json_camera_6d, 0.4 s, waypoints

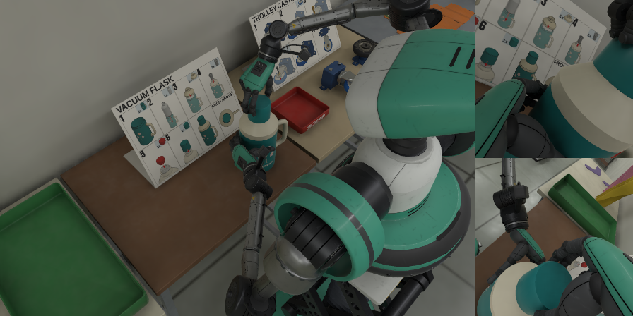R 64 -158 1226, 3 62 78, -65 61 -46, 61, tips 14 6 124, 24 83 125, 6 82 125, -10 43 56, -22 42 51. L 57 -51 1327, 44 -43 79, 88 37 -29, 96, tips 14 12 123, 21 -109 122, 4 -108 125, -12 -104 122, -28 -101 104. Base. Camera 1130, -2 -62 -78
{"right": {"position": [0.064, -0.158, 1.226], "rotation": [0.763, 0.491, -0.420, -0.646, 0.608, -0.462], "gripper": 0.061, "thumb": [0.014, 0.006, 0.124], "index": [0.024, 0.083, 0.125], "middle": [0.006, 0.082, 0.125], "ring": [-0.010, 0.043, 0.056], "little": [-0.022, 0.042, 0.051]}, "left": {"position": [0.057, -0.051, 1.327], "rotation": [0.168, -0.825, -0.540, 0.880, 0.373, -0.295], "gripper": 0.096, "thumb": [0.014, 0.012, 0.123], "index": [0.021, -0.109, 0.122], "middle": [0.004, -0.108, 0.125], "ring": [-0.012, -0.104, 0.122], "little": [-0.028, -0.101, 0.104]}, "base": [0.000, 0.000, 0.000]}

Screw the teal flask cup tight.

{"right": {"position": [0.063, -0.160, 1.227], "rotation": [0.540, 0.650, -0.535, -0.842, 0.429, -0.328], "gripper": 0.046, "thumb": [0.020, 0.037, 0.120], "index": [0.023, 0.067, 0.123], "middle": [0.006, 0.067, 0.121], "ring": [-0.010, 0.042, 0.056], "little": [-0.022, 0.042, 0.051]}, "left": {"position": [0.057, -0.050, 1.328], "rotation": [0.167, -0.826, -0.538, 0.879, 0.372, -0.298], "gripper": 0.088, "thumb": [0.012, -0.015, 0.128], "index": [0.020, -0.097, 0.126], "middle": [0.004, -0.091, 0.127], "ring": [-0.012, -0.097, 0.124], "little": [-0.028, -0.101, 0.105]}, "base": [0.000, 0.000, 0.000]}
